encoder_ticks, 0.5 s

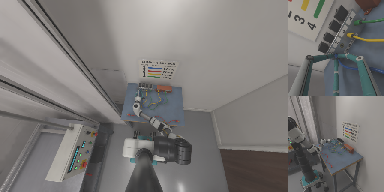R joints 24 0 -67 66 -55 -58 -85, 658 121 50, 95 0 -31, -31 0 -95, 13, tips 0 -14 199, 10 7 199, -9 7 199. Torso joints 506. Base. Camera 30 2 1150, 45 4 -89, 9 -100 0
2316,2047,1281,2798,1424,1387,1081,13,0,-14,199,10,7,199,-9,7,199,506,0,0,2048

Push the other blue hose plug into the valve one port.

2324,2044,1283,2785,1420,1393,1090,0,0,-14,199,1,1,198,-3,2,199,505,0,0,2048
